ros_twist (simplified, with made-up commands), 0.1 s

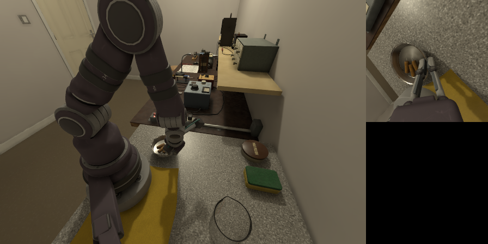R 178 -7 38, 16 37 -92, 37 -88 -29, 3. Camera 46 -268 398, 42 66 -63, 84 -54 0

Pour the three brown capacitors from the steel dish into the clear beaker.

twist: {linear: {x: -0.006, y: -0.020, z: 0.059}, angular: {x: 0.00, y: 0.00, z: -0.18}}
gripper: {position: 0.000}
